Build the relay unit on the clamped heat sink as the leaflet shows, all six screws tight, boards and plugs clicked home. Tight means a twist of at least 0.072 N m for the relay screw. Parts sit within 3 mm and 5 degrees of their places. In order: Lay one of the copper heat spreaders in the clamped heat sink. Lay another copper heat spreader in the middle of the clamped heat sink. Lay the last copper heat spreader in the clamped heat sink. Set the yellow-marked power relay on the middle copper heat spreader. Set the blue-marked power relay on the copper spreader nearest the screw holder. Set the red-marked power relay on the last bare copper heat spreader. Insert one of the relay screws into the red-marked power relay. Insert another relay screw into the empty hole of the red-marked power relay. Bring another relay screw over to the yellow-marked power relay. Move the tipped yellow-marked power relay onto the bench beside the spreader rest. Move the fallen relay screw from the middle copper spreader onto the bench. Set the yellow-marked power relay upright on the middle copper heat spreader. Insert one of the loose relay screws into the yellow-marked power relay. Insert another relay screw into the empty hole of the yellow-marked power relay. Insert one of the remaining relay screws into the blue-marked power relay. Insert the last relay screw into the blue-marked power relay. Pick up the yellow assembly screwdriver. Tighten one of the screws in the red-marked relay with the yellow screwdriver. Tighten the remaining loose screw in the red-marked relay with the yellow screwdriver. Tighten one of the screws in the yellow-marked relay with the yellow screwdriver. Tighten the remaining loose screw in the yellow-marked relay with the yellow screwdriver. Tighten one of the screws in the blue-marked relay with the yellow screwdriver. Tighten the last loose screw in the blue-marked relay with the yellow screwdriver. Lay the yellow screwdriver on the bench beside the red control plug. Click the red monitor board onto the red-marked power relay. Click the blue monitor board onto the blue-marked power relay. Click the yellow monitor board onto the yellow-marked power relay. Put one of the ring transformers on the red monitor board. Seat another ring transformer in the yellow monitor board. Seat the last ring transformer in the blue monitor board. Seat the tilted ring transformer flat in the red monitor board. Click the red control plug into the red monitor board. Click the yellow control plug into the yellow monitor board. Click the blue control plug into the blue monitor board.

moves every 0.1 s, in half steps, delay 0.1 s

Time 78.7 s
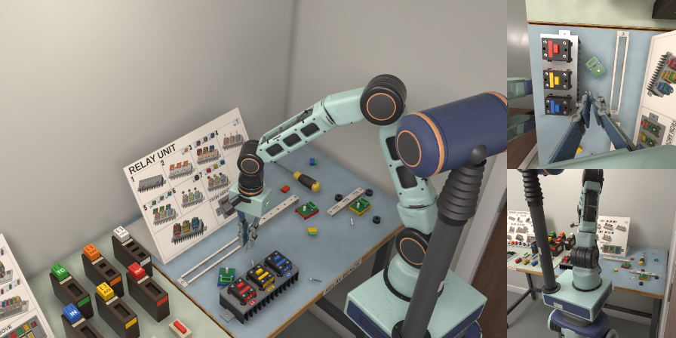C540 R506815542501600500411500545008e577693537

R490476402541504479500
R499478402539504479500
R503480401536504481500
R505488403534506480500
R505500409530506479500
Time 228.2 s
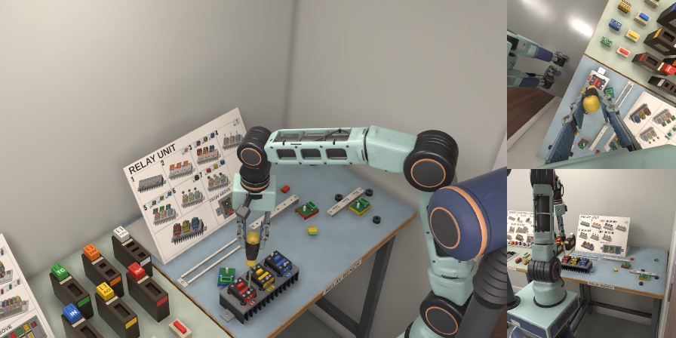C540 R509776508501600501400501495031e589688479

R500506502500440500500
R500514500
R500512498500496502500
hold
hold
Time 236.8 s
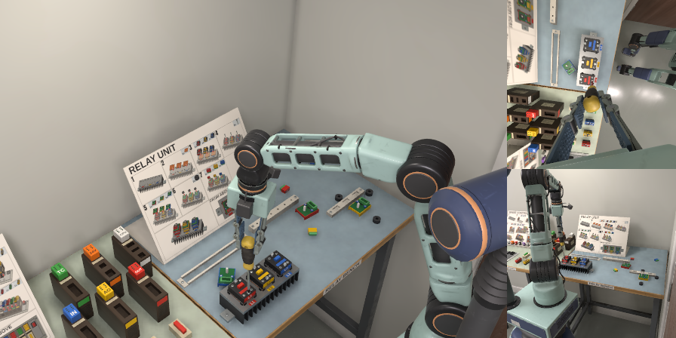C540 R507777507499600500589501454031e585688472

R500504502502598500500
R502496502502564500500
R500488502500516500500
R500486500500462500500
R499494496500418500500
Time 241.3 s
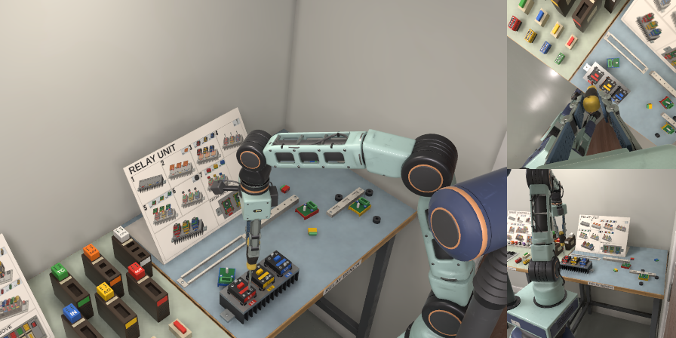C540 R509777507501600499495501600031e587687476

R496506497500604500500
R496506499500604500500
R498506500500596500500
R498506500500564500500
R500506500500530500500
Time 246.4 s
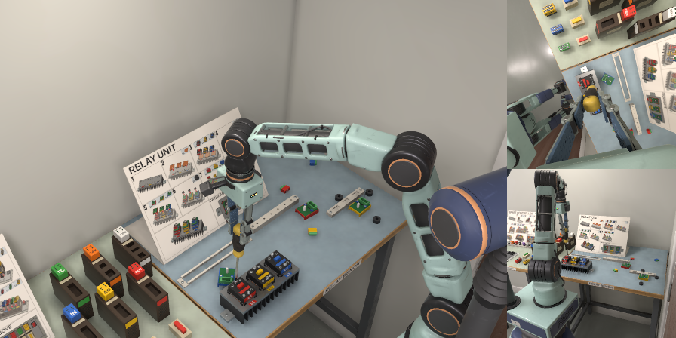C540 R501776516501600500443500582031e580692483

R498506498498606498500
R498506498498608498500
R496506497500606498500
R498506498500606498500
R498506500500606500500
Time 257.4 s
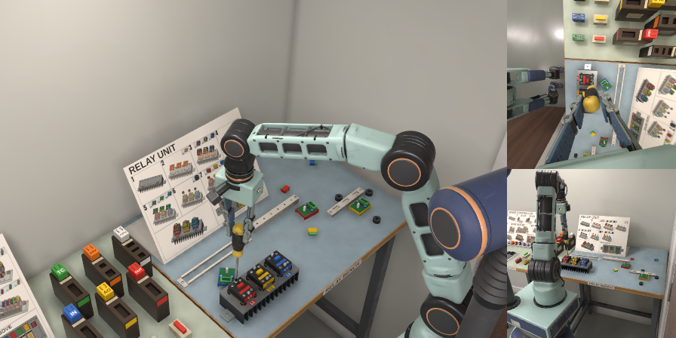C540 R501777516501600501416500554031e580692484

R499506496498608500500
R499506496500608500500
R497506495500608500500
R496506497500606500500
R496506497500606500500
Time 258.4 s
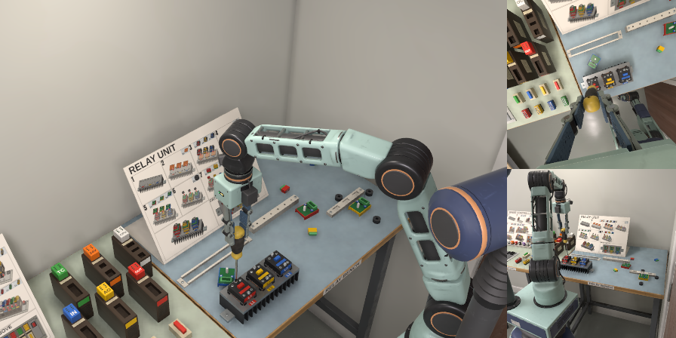C540 R500777515500600499582501558031e577692478

R494506501500608500500
R496506501500608500500
R497506504500606502500
R497506504500606502500e492500480
R497506504500606500500
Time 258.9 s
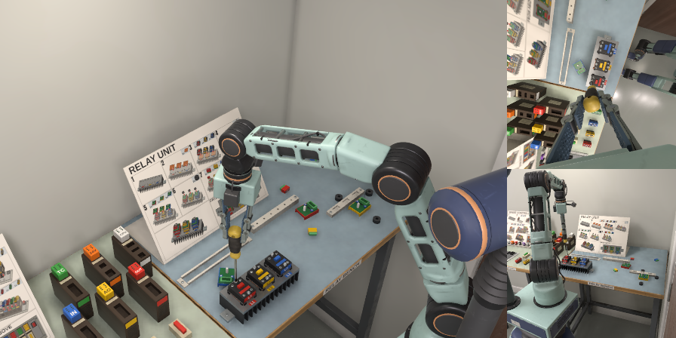C540 R499777515499600499593501463031e575692475

R498504502502600500500
R500496500502562500500
R500488500500518502500
R500486500500464500500
R500494498500418500500
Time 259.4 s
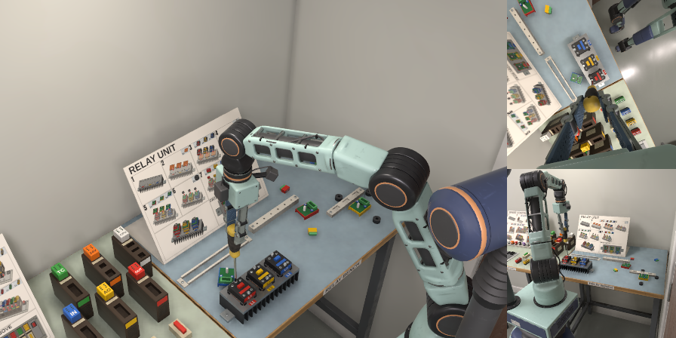C540 R498776516498600500552501415031e574693471

R501500496500400500500
R503500496500396500500
R503500496500394500500
R503500496498394500500
R502500498498394498500
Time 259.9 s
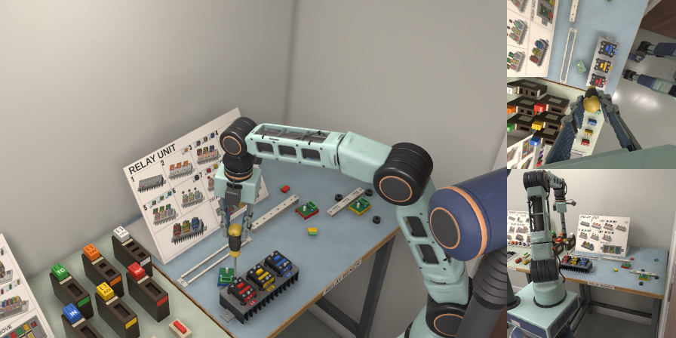C540 R499775515499600500599501485031e576692475

R504500499500396500500
R504500499500394500500
R504500499500396500500
R502500500500396500500
R502500502500396500500
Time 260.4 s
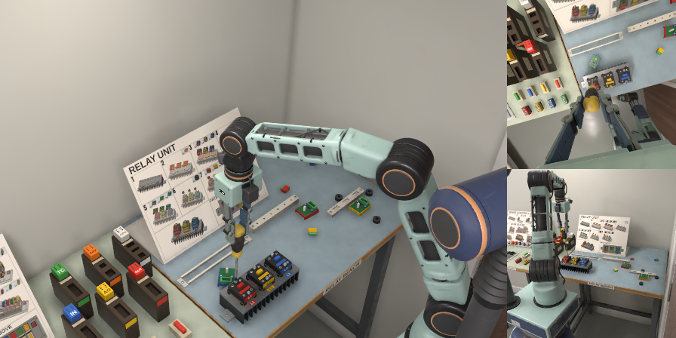C540 R500775515500600499567501574031e577692478

R504500503500394500500
R504500503498394500500
R504500503500394500500
R501500504500396500500
R501500504500394500500
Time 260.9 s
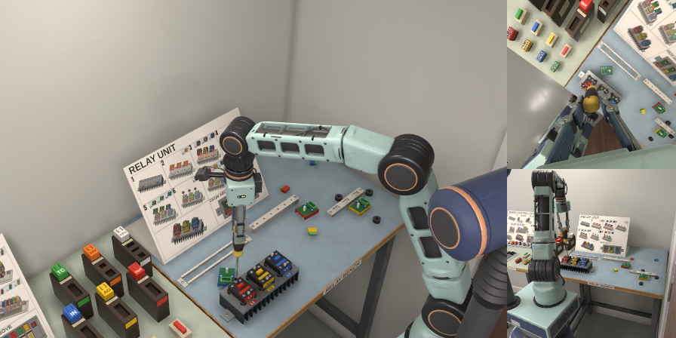C540 R501775515502600499476501597031e579692481

R499500504500394500500
R499500504500394500500
R500500502500396500500
R499500504500396500500
R497500504500396500500
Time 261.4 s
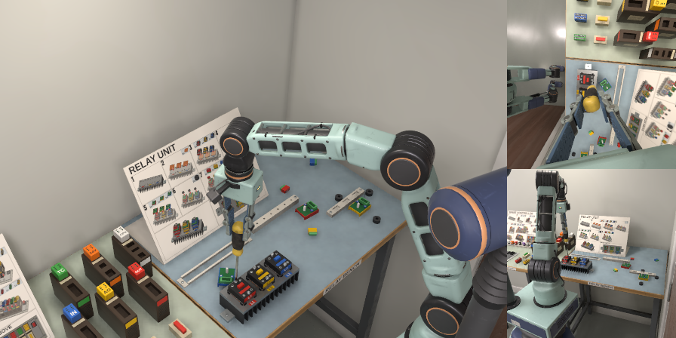C540 R500776516502600501406501534031e580692485

R497500504500396500500e503502507
R496500501498402500500
R498506500500438502500
R500514500
R502510500500498500500
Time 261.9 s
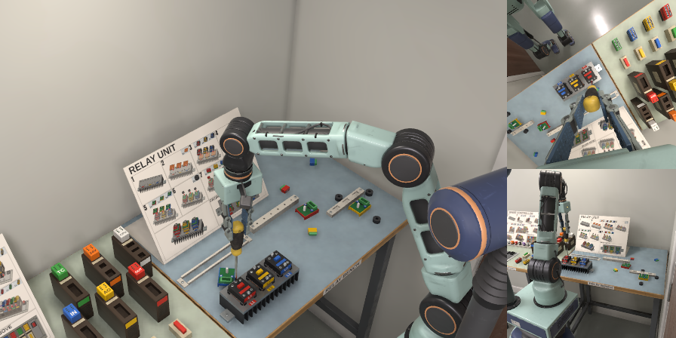C540 R500776517500600502413501451031e581693487

R500506500
hold
hold
R500506498500544500500
R502506498500588500500
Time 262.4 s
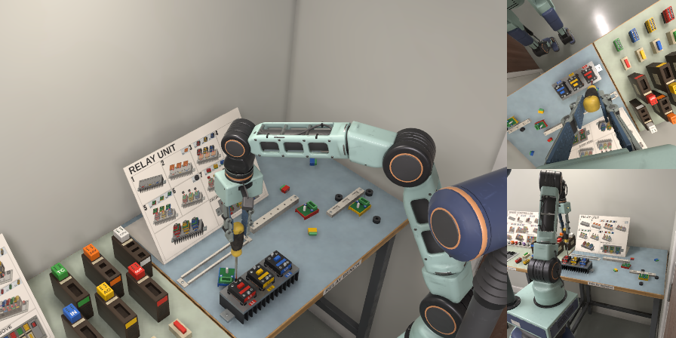C540 R500777517500600502413501450031e581693488

R502506498500606500500
R502506498498606500500
R501506496500606500500
R501506494500608500500
R499506494500606500500
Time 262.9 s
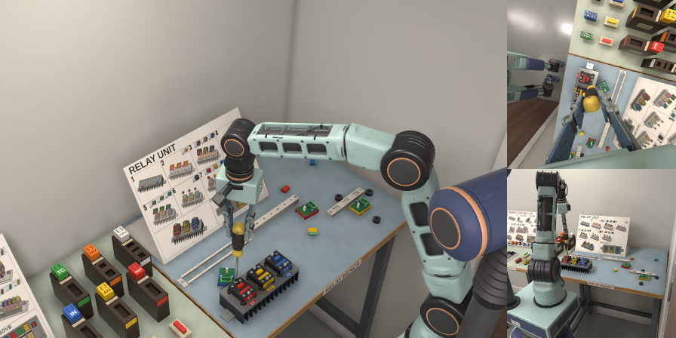C540 R501777517501600501407501537031e580693484

R499506496498606500500
R499506496498608500500
R499506496500608500500
R497506495500608500500
R497506495500608500500
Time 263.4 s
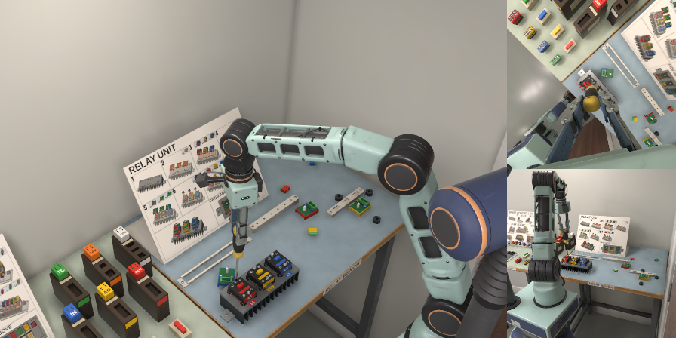C540 R501777515502600500478501598031e578692481

R496506497500606502500
R496506497500608502500
R494506499500606500500
R494506499500606500500
R494506501500608502500
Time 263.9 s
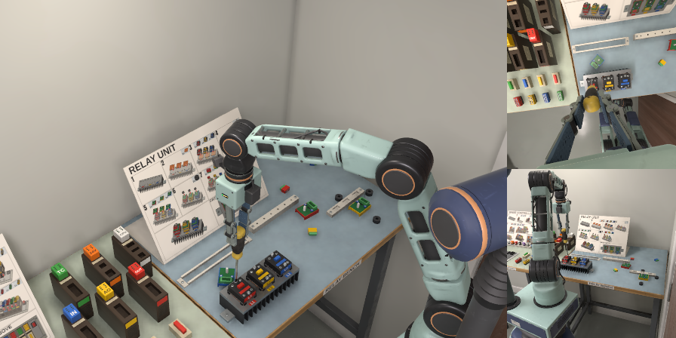C540 R500777515501600499569501572031e577692478

R496506501502608502500
R496506501502608500500
R495506503502608500500
R497506504500606502500
R497506506500606502500
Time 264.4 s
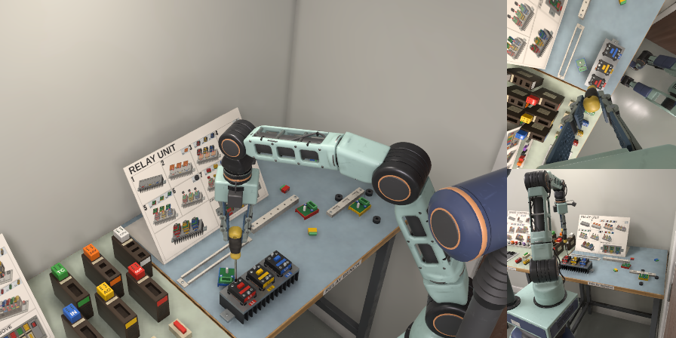C540 R499777515499600499598500482031e575693475

R497506504502606500500
R497504504502602500500e490502480
R500496502502562500500
R500488500502518500500
R500486500502462500500
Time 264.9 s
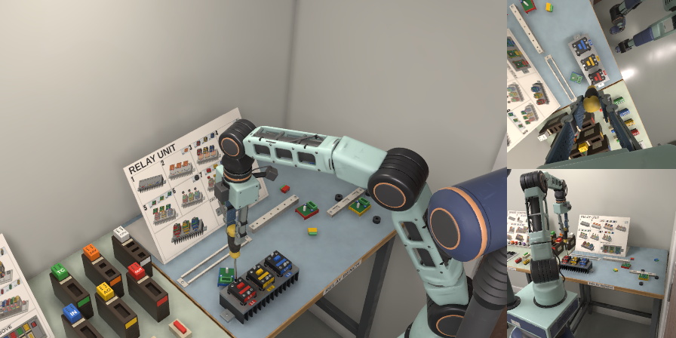C540 R498777516499600500552500414031e573693471

R501494496500418500500
R501500496498400500500
R501500496498396500500
R501500496498396500500
R503500496500394500500
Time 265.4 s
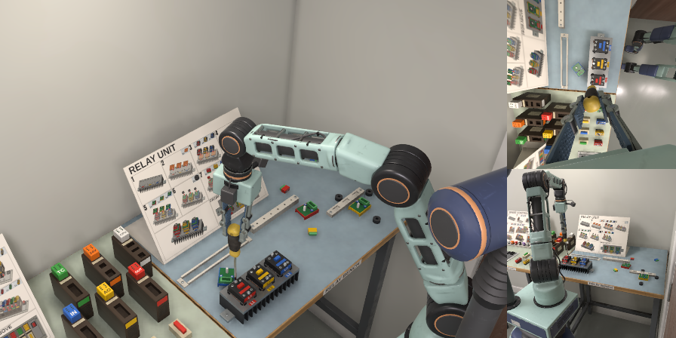C540 R499775515499600499594501466031e575692474

R502500498500396500500
R504500499500396500500
R504500501500396500500
R504500501500396500500
R504500501500396500500
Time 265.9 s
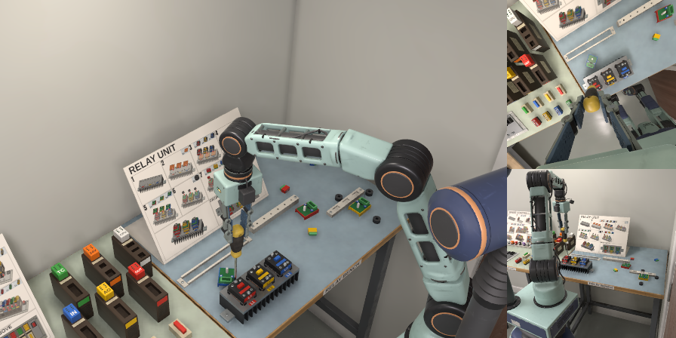C540 R499776515500600499580501560031e577692477

R504500501498394500500
R504500501500394500500
R504500503500396500500
R502500502500394500500
R501500504500396500500
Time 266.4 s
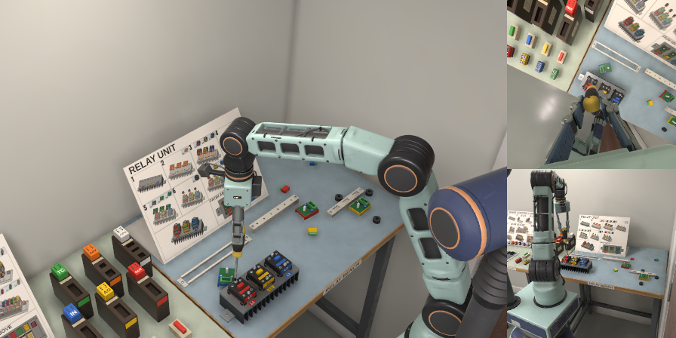C540 R500776515501600499494501600031e579692481

R501500504500396500500
R501500504500396500500
R499500504500396500500
R498500502500396500500e501500506
R497500504500396500500
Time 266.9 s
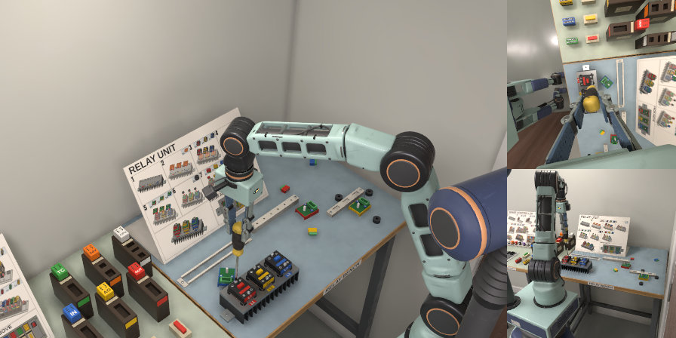C540 R501776516502600501414501551031e580692484

R498500502500396500500
R497500504500396500500
R498500502500404500500
R498508500500438500500
R500514500500478500500
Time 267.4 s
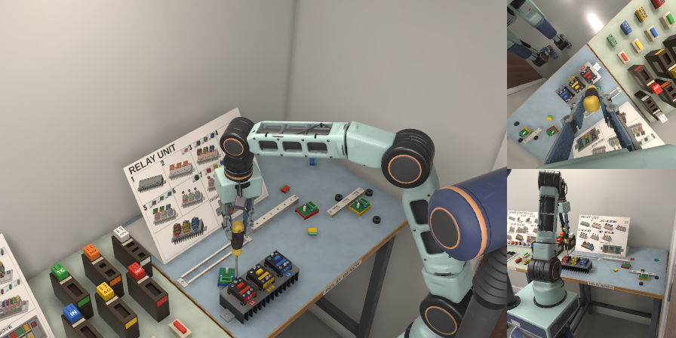C540 R500776517501600502409501459031e581693487

R500510500
hold
hold
R502506500500544500500
R504506499500588500500
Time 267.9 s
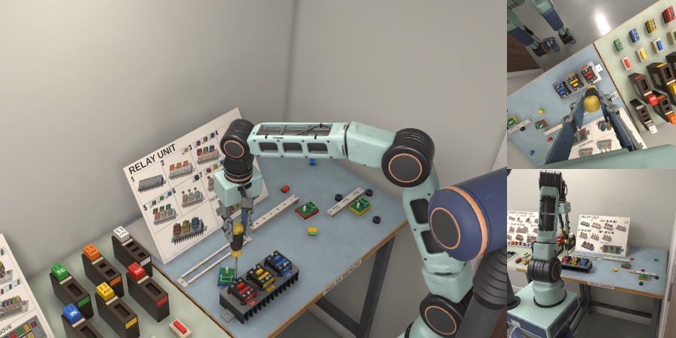C540 R500777517500600502412501453031e581693488

R502506498500606500500
R503506496500606500500
R501506496500608500500
R501506496500606500500
R499506496500606500500
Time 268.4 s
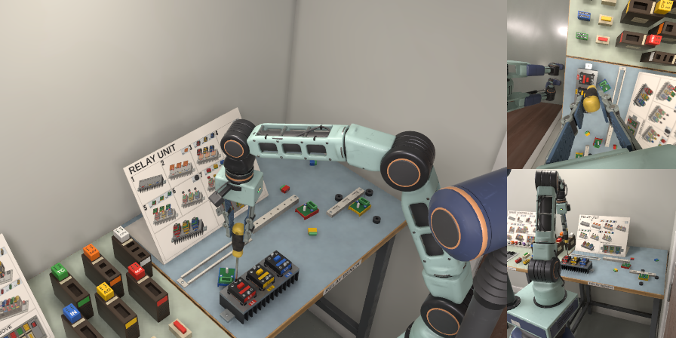C540 R501777516501600501411501545031e580692484

R499506496500608500500
R499506496500606500500
R499506496500608502500
R497506495500608502500
R494506497500606500500
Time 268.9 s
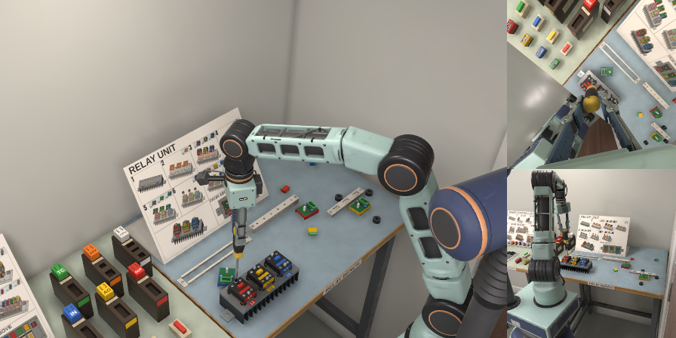C540 R501777515501600500489501599031e578692481

R494506497500606500500
R496506499500608502500
R496506499500606502500
R494506499500606502500
R494506499500606500500
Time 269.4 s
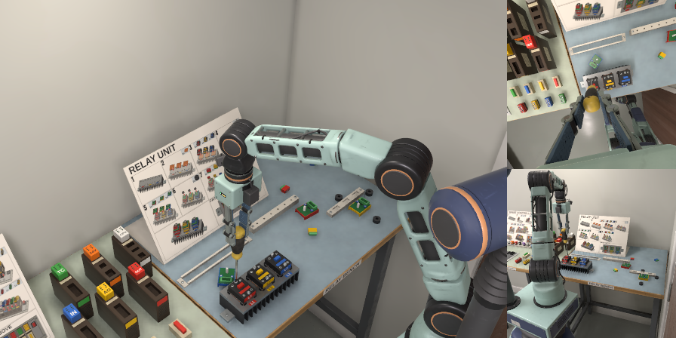C540 R500777515501600498576501565031e577692478

R494506501502608500500
R496506501502608502500
R497506504502608502500
R497506504500608502500e490502480
R495506505500606500500
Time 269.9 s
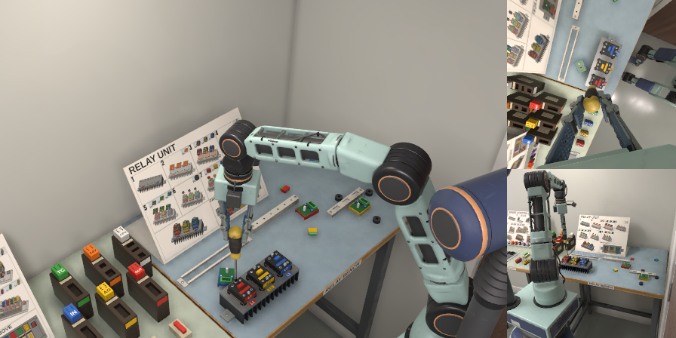C540 R499777515499600499596501472031e575692475

R495506503502606500500
R499504504502600500500
R500496502502564502500
R500488502502518500500
R498486498502462500500
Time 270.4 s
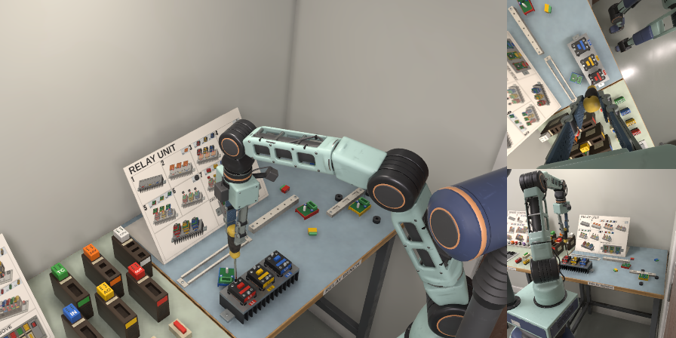C540 R498777516499600500551501414031e573693471

R501494496500420500500
R501498496498400500500
R500500498498396500500
R503500496500394500500
R503500496500396500500
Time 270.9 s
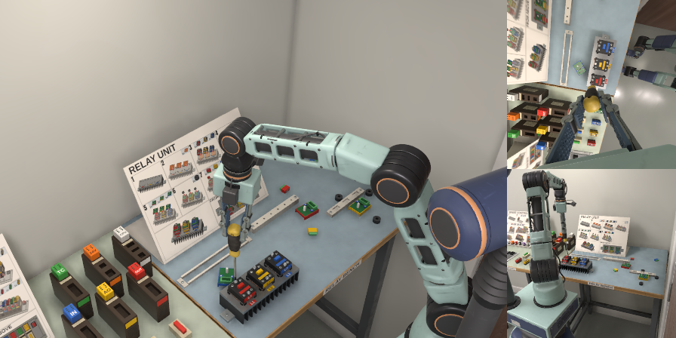C540 R498776515499600499597501476031e575693474

R504500499500396500500
R502500498498396500500
R504500499498394500500
R504500499500396500500
R504500501500394500500
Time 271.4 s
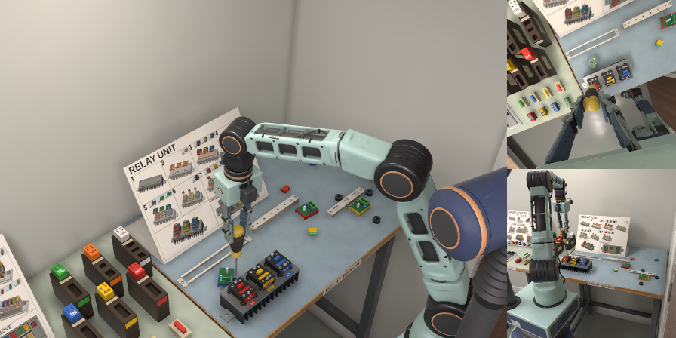C540 R500776515500600498574501567031e577692477

R504500503500396500500
R504500503500396500500
R504500503500396500500
R502500502500398500500
R501500504500396500500
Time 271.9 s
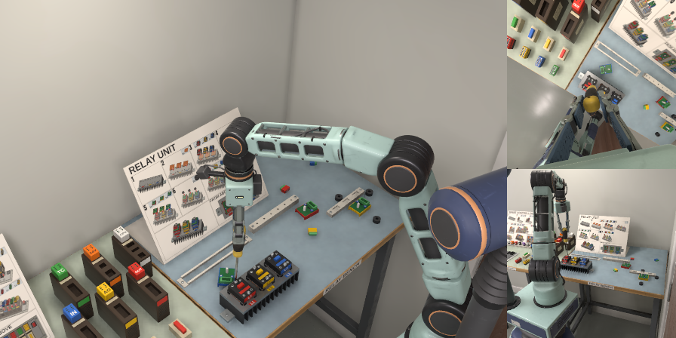C540 R500776515502600499486501599031e578692480

R501500504500394500500
R501500504500394500500
R500500502500396500500
R499500504500394500500
R497500504500394500500
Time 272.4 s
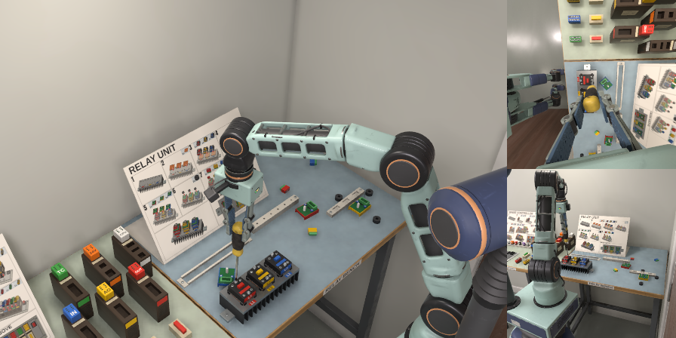C540 R500776516502600501410501543031e580692484

R497500504500396500500
R496500501500394500500e503500507
R498502502498404500500
R498508500498440500500
R500514500
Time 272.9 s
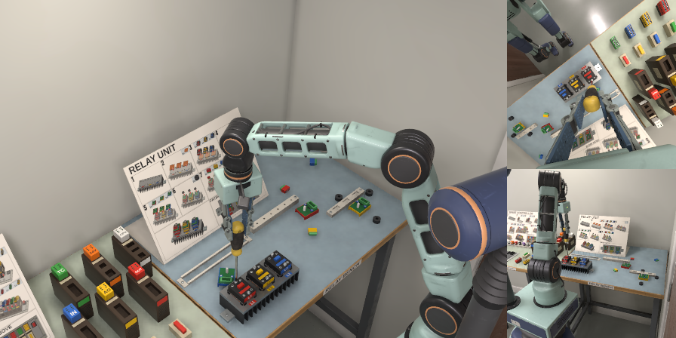C540 R500776517501600501411502454031e581693487

R500510500
R500506498500500500500
R500506500
hold
R500506500500508500500
R502506498500542500500
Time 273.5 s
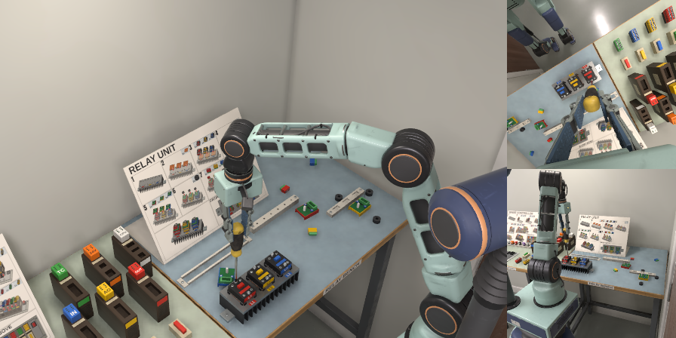C540 R500777517500600502413501450031e581693487

R502506498500578500500
R502506498500596500500
R502506498500602500500
R501506496500600500500
R501506496500600500500
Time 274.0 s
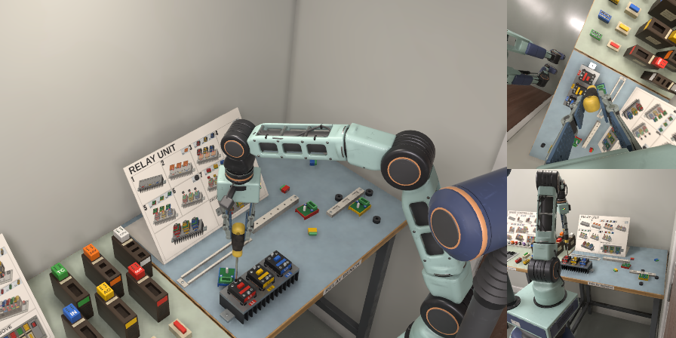C540 R500777517501600501401501515031e580692485

R499506496500600500500
R499506496498600500500
R499506496500600500500
R499506496500602500500
R499506496500604502500
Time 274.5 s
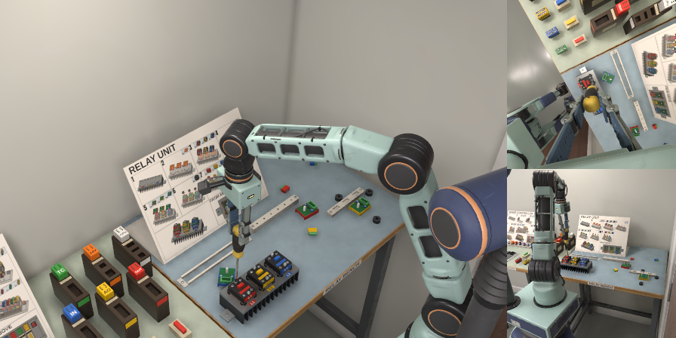C540 R501777516502600500451501587031e578692482

R496506497500602502500
R494506497500600500500
R494506497500600500500
R496506499500602502500
R496506499500598502500
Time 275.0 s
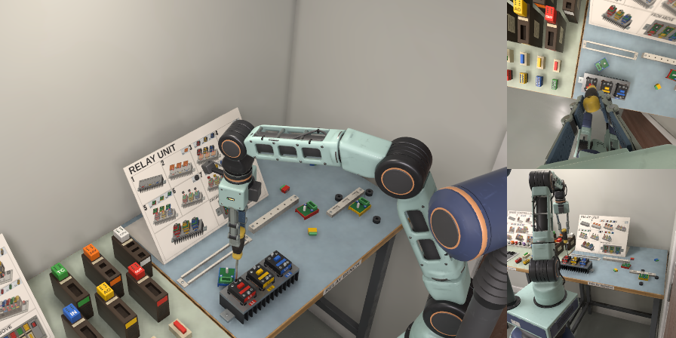C540 R500777515502600499540500592031e577692479

R496506499500562502500
R498506500500526502500
R498506500500510502500
hold
hold
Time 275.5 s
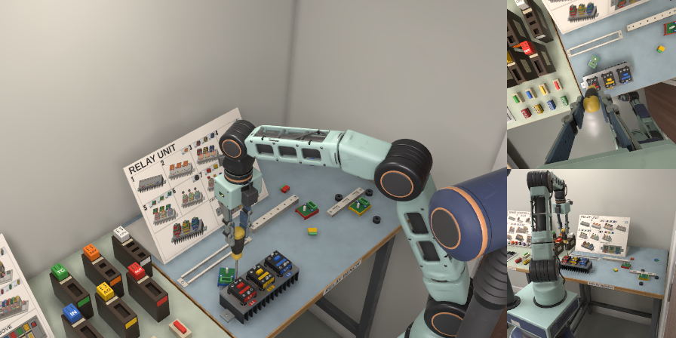C540 R500777515501600499575500566031e576692477

R500506500500498502500
R500504500500492502500
R498490500
R500476502500496500500
R512478512500486502500
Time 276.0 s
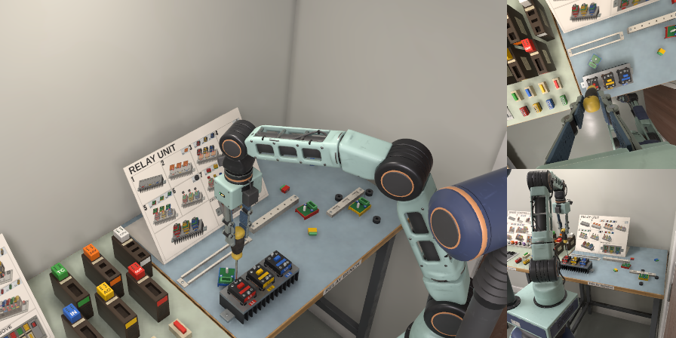C540 R500777515501600499573500568031e577692477

R526492523500476500500
R531498528500468500500
R531500528500466500500
R533500527500466500500
R533500529500466498500
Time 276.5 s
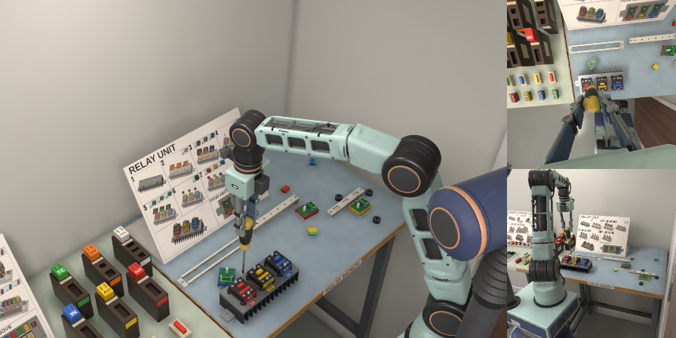C540 R506774520500600499555501583031e581691479

R532498526500468498500
R526498523500466500500
R517500516500444500500
R507502507500416498500
R502502502500402498500
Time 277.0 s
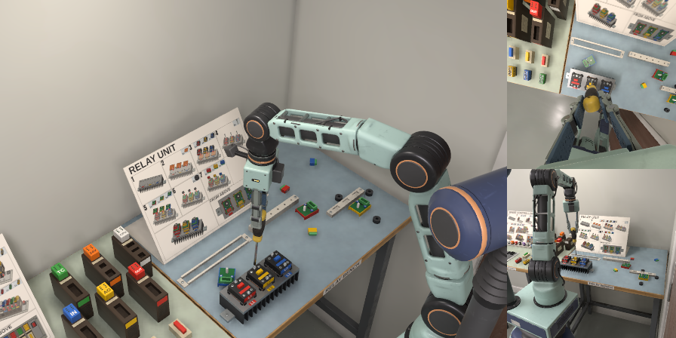C540 R513774527501600499520501598031e585689481

R502500502500400500500
R504500503500400500500
R502500502500400500500e502500502
R499500504500400500500
R497500504498400500500
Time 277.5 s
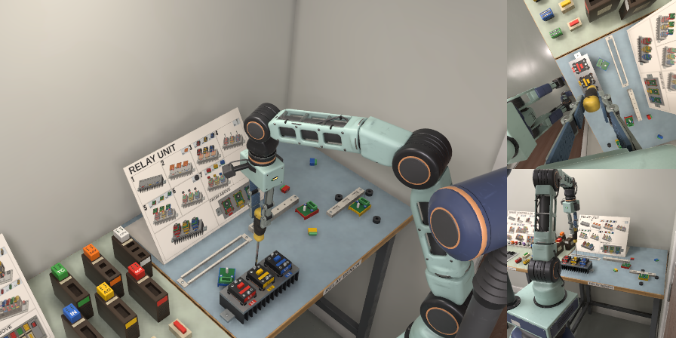C540 R513774528502600501433501575031e586690483

R499500504500402500500
R497502504500400500500
R498500502500400500500
R498500502500408500500
R498500500500442502500
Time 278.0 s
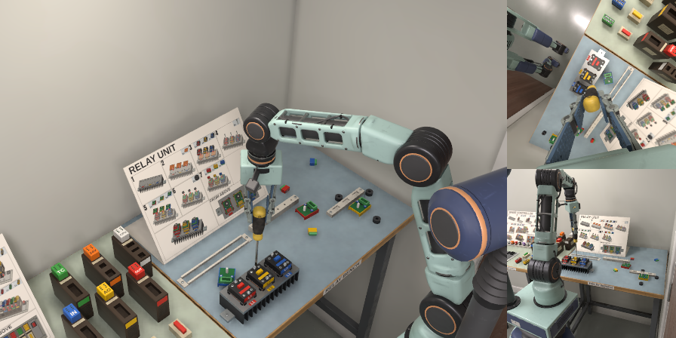C540 R513774529501600502401502489031e587690485

hold
hold
hold
hold
R500504502
R498508502
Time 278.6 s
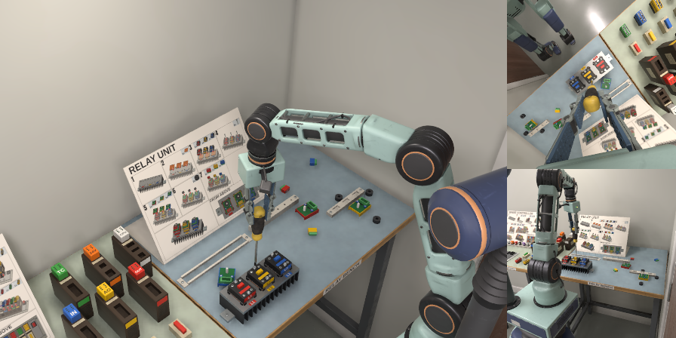C540 R513775528500600502406501465031e588690485

R498512502
R500514500500506500500
R502510498500542500500
R502508498500582498500
R502508498500602498500
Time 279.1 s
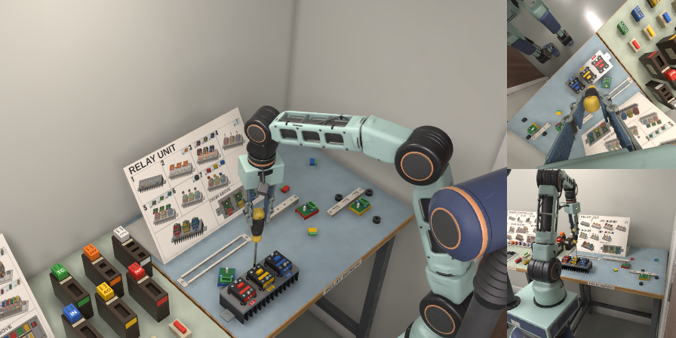C540 R512776529500600502403500477031e587690486

R502508498500606498500
R503506496500606500500
R503506496500606500500
R501506496500606498500
R499506496500606498500
